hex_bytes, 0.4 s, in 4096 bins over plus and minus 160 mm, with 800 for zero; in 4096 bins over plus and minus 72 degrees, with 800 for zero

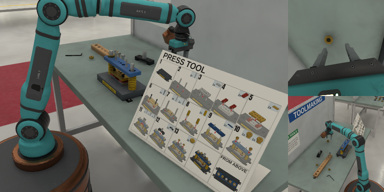R 182 462 1179, -1 100 1, -83 0 -56, 58. Base. Camera 1418, 1 48 88, 100 -3 0

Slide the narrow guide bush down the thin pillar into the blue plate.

867778952800800800798800800800
